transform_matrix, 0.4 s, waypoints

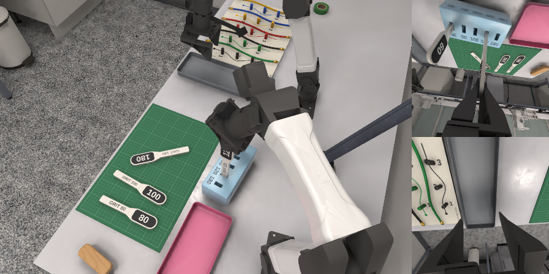R 398 -295 120, 7 0 -100, 1 100 0, 75. L 249 107 208, 57 -14 -81, 24 97 0, 7. Camera 180 486 836, 16 -52 -84, -96 -29 0
right matrix: -0.998 0.005 0.067 0.398 0.005 1.000 0.004 -0.295 -0.067 0.005 -0.998 0.120; gripper: 0.075
left matrix: -0.785 0.242 0.570 0.249 0.197 0.970 -0.140 0.107 -0.587 0.002 -0.810 0.208; gripper: 0.007

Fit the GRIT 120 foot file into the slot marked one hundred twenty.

left matrix: -0.785 0.242 0.570 0.249 0.197 0.970 -0.140 0.107 -0.587 0.002 -0.810 0.203; gripper: 0.000
